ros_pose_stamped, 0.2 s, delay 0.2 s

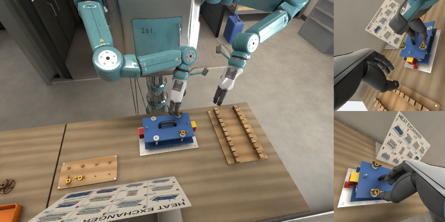R 352 47 161, 1 0 -100, 84 -54 0, 30, tips 15 23 125, 24 69 125, 6 69 125. L 360 221 213, 1 0 -100, -82 57 -1, 32, tips 15 -23 124, 24 -70 125, 7 -70 125. Base. Camera 796 -80 733, -60 11 -79, 16 99 2
right_pose: {position: {x: 0.3515, y: 0.0470, z: 0.1614}, orientation: {x: -0.877, y: -0.480, z: -0.004, w: 0.001}}
right_gripper: {position: 0.0304}
right_thumb: {thumb_x: 0.0147, thumb_y: 0.0234, thumb_z: 0.1247}
right_index: {index_x: 0.0237, index_y: 0.0687, index_z: 0.1253}
right_middle: {middle_x: 0.0061, middle_y: 0.0688, middle_z: 0.1251}
left_pose: {position: {x: 0.3599, y: 0.2212, z: 0.2129}, orientation: {x: -0.465, y: 0.885, z: -0.004, w: 0.003}}
left_gripper: {position: 0.0318}
left_thumb: {thumb_x: 0.0149, thumb_y: -0.0234, thumb_z: 0.1242}
left_index: {index_x: 0.0236, index_y: -0.0705, index_z: 0.1252}
left_middle: {middle_x: 0.0068, middle_y: -0.0700, middle_z: 0.1251}
base: {forward: 0.0000, left: 0.0000, turn_left: 0.000}

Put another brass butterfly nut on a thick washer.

right_pose: {position: {x: 0.3891, y: -0.0428, z: 0.1824}, orientation: {x: -0.833, y: -0.553, z: -0.001, w: 0.000}}
right_gripper: {position: 0.0323}
right_thumb: {thumb_x: 0.0150, thumb_y: 0.0225, thumb_z: 0.1247}
right_index: {index_x: 0.0237, index_y: 0.0701, index_z: 0.1253}
right_middle: {middle_x: 0.0060, middle_y: 0.0703, middle_z: 0.1251}
left_pose: {position: {x: 0.3600, y: 0.2209, z: 0.2132}, orientation: {x: -0.465, y: 0.885, z: -0.004, w: 0.004}}
left_gripper: {position: 0.0315}
left_thumb: {thumb_x: 0.0152, thumb_y: -0.0234, thumb_z: 0.1238}
left_index: {index_x: 0.0236, index_y: -0.0697, index_z: 0.1252}
left_middle: {middle_x: 0.0067, middle_y: -0.0701, middle_z: 0.1250}
